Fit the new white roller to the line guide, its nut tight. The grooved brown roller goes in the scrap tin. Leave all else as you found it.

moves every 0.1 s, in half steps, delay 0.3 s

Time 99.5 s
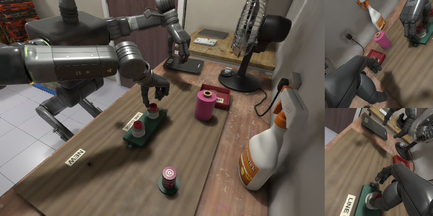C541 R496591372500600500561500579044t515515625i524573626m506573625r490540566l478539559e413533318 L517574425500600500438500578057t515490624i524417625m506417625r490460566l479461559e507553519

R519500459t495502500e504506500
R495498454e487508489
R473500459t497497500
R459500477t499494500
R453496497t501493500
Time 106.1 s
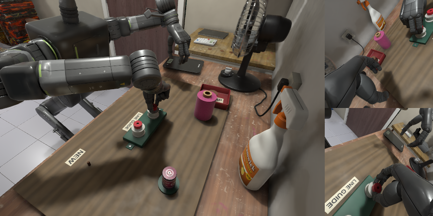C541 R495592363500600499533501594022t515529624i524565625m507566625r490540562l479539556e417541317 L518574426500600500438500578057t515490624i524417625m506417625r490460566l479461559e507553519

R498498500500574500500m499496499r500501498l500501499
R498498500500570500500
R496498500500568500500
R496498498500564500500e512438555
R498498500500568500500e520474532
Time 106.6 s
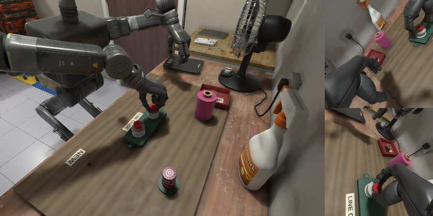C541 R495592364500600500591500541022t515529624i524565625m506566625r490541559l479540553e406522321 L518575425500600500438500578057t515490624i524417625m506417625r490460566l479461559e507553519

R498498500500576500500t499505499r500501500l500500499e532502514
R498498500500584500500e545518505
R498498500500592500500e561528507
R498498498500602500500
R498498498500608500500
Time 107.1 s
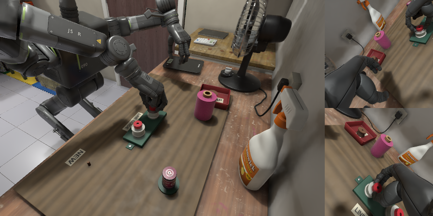C541 R495592364500600500597500478021t515529624i524565625m506566625r490542558l478541553e410510332 L518575426500600500438500578057t515490624i524417625m506417625r490460566l479461559e507553519

R498498500498606500500
R496498500498588500500
R496498498500566500500
R494498499500536500500t503505499
Re510510503
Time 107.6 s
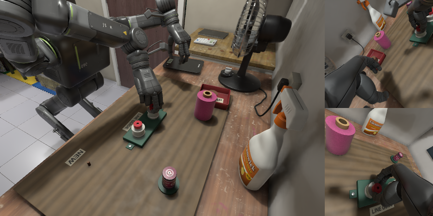C541 R496592364500600500540500408021t514529624i524565625m506566625r490542558l478541552e428512343 L518575426500600500438500578057t515490624i524417625m506417625r490460566l479461559e507553519

R496498498500502500500
Rt505505499
Rt505507498i499495499
R496498498500512500500t506512496i498493498m500494497e510512497
R496498498500526500500t506516495i498491497m500492497r499501499e520524496
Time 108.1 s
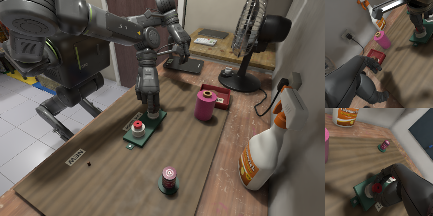C541 R496592364500600500509500400021t512529624i524565625m506566625r490542558l478541552e434513347 L518575426500600500438500578057t515490624i524417625m506417625r490460566l479461559e507553519

R496498498500540500500t506516495i498490497m500491497
R496498498502548500500l500501499
R496496498502532500500r500500499
R496496498500512500500
Rt508516496
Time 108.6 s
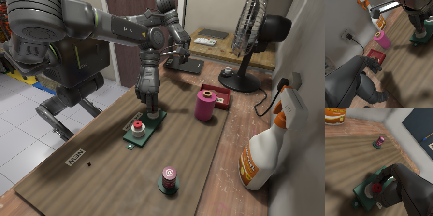C541 R496592364500600500491500400019t512530624i524564625m506565625r490543557l478541552e437517348 L518575426500600500438500578057t515490624i524417625m506417625r490460566l479461559e507553519

hold
R496498498502502500500
R496498498502512500500t509517495
R496498498500526500500
R496498498500534502500t510516495
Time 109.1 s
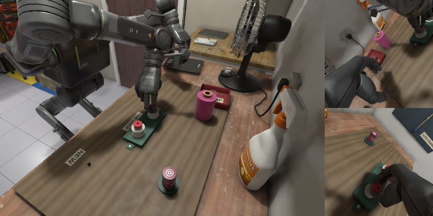C541 R496592364500600500477500403019t511530624i525563625m506565625r490543556l478542551e439518349 L518575426500600500438500578057t515490624i524417625m506417625r490460566l479461559e507553519

R496498498500534500500t512517495
R494498499500524500500
Rt515517495m499490496
hold
hold
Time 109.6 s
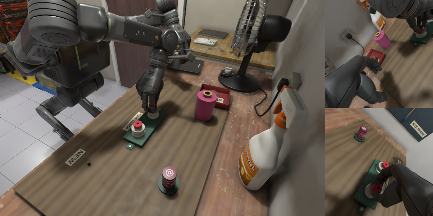C541 R496592364500600499455499411019t509530624i525562625m507566626r490543556l478542551e442520351 L518575426500600500438500578057t515490624i524417625m506417625r490460566l479461559e507553519

R494498499502500500500t508510498i498496499m499494498
Rt500501500i500499500m500499500
R494498499502496500500t500499500i500501500m500501500
R494498501500490500500t501499500i500502500m500501500
R494498501500482500500t502498500i499503500m500502500
R494498499502470500500t501497500i499503500m500503500
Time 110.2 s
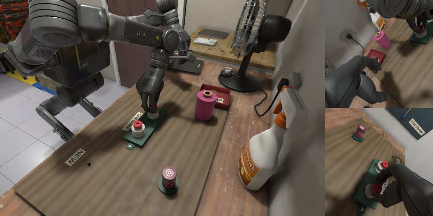C541 R496592364500600500453500412021t508529624i525562625m507567626r490543556l478542551e442520351 L518575426500600500438500578057t515490624i524417625m506417625r490460566l479461559e507553519

R496498496502448500500t503493500i500509500m500507500r500498502l500499501e476484483
R498498498500430500500t504494501i499510500m499504500r500499504l501498505
R498496498500424500500t504496500i499506500r500497505l501499503
R498498500500424500500t503498500i499501500r500499506l501499505
R498498498502426498500t502499500l501499504e455494457
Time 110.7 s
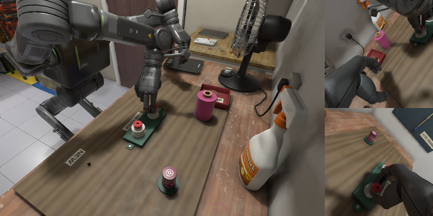C541 R495592364499600500483500401033t510524624i525570625m507573626r490542557l478541552e439518349 L518575426500600500438500578057t515490624i524417625m506417625r490460566l479461559e507553519

R496498498502430498500r500501503
R496498498500436500500r500500502l500500502
R498498500500446500500r500500502
R498498500500468500500l500500501
hold
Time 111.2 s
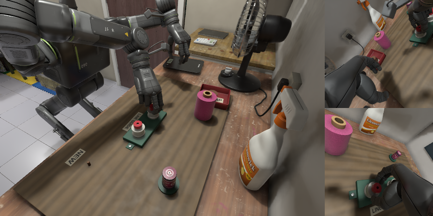C541 R495592364500600500550500413038t514520624i524573625m506573626r490540564l479539558e428516338 L518574426500600500438500578057t515490624i524417625m506417625r490460566l479461559e507553519

hold
Rt501503500i500498500m500496499
Rt501505500i500496500m500494499
R498498498500502498500i500495500m500494500
R498498500500504498500t500504500i500496500m500495500
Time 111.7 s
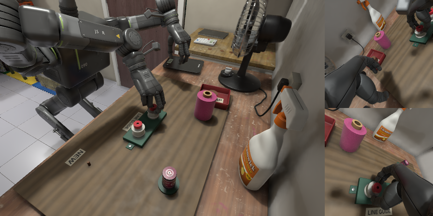C541 R495592364499600499566500425038t514521624i524573625m506573626r490540566l478539559e423518332 L518575426500600500438500578057t515490624i524417625m506417625r490460566l479461559e507553519

R498498500500506500500t500504500i500496500m500495500
R498498500500510500500t500504500i500495500m500495500
R498498500500518500500t500504500m501500500
R498498500500526500500t500499500m500501500e519492522
R498498500500542500500t501506498i499498499m500496498r500500499
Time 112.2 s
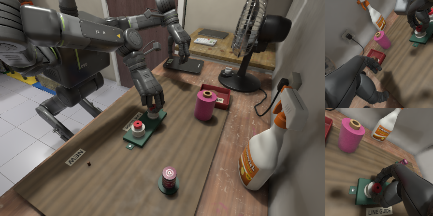C541 R495592364500600499563500423024t515527624i524566625m506565626r490540566l478539559e423518333 L518574426500600500438500578057t515490624i524417625m506417625r490460566l479461559e507553519

R498498500500554500500t502513496i499495498m499492497r500500497l501500497
R498498500500546500500
R498498500500530500500t504513497i499495499m499492497r500500497
R496498500500516500500t506514497m500490497r500500497l501500498
Rt507516496i498495499m500489496l501501498e503496506
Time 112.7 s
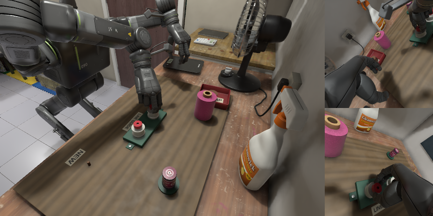C541 R496592364500600500533500406021t513529624i524564625m506565625r490540564l479539558e430517339 L518575426500600500438500578057t515490624i524417625m506417625r490460566l479461559e507553519

Ri498494498r500500497l500500498
R496498498t508515496l500500498
R496498498500502500500r500501497l500500498
R496498498500514500500
R496498498500526500500t509516495r500501498l500501498
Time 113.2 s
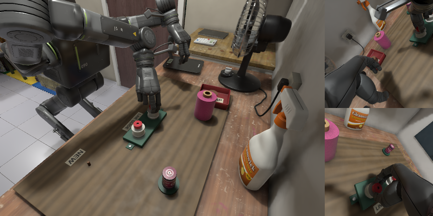C541 R496592364500600500523500403020t512530624i524563625m507566626r490540560l479540554e432516342 L518574426500600500438500578057t515490624i524417625m506417625r490460566l479461559e507553519

R496498500500534500500
R496498500500534500500t510516495m498488495r500501498l500501499
R494498501500524500500
Rt513515496r499501499l500501499
hold
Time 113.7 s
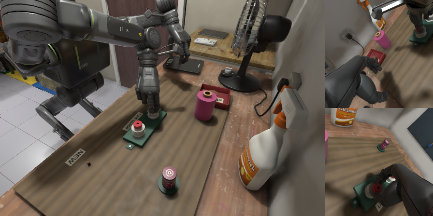C541 R496592364500600499505499400019t510530623i524563625m507566626r490541557l478541552e435517344 L518575426500600500438500578057t515490624i524417625m506417625r490460566l479461559e507553519

R494496499502502502500
hold
hold
R494498499500516500500t516518495i498493498m499486495r500501500e507498511
R494498499500530500500t517520493i497492497m499485494
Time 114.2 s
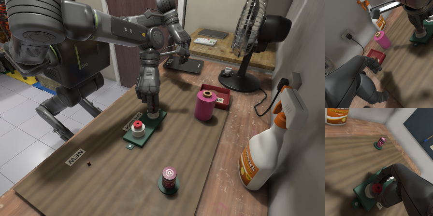C541 R496592364500600500498500400019t509531623i524563625m506566626r490542556l478542551e436517346 L518575426500600500438500578057t515490624i524417625m506417625r490460566l479461559e507553519

R494496499500532500500t517521493m499485494
R494498499500530500500i497492497
R492498501500520500500i497491497
hold
hold
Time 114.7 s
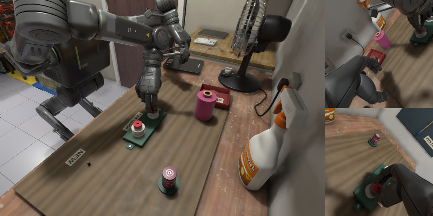C541 R496592364500600500481500402018t508531623i524562625m506565626r490543556l478542551e438518348 L518575426500600500438500578057t515490624i524417625m506417625r490460566l479461559e507553519

R494496501500504502500t514516496i498493498m499489496
Rt505505499i499498499m500496499
Rt500499500i500501500m500501500
R494496501502504500500t501498500i500501500m500501500
R494490501t502498500i500502500m500502499
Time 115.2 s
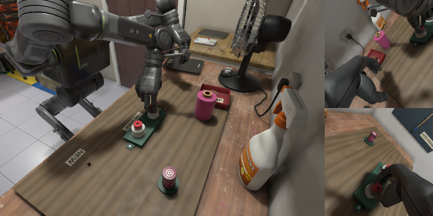C541 R496592364500600500476500403018t507531623i525563625m506565626r490543556l478542551e439518349 L518575426500600500438500578057t515490624i524417625m506417625r490460566l479461559e507553519

R496482498t501497500i499502500m500502500
R498470498500500500500t502494500i499505500m500505500r500499501l500499501
R498458498t504489501i499512500m500510500r500500503
R491442493t505488501i500512500m500511499r500499504l500499504
R482428488t504491501m500507500r500498507l501499503e470468499
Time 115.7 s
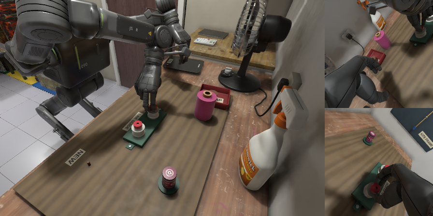C541 R495590364500600500474500403025t508528623i525566625m506568626r490543556l478542551e439518349 L518574426500600500438500578057t515490624i524417625m506417625r490460566l479461559e507553519

R469432479t503495500i500503500m500503500l501499506e459466491
R460446470t502498500r500499505
R463462472r500500502l501499504
R471476479r500500502l500500502
R485488490r500500501l500500501
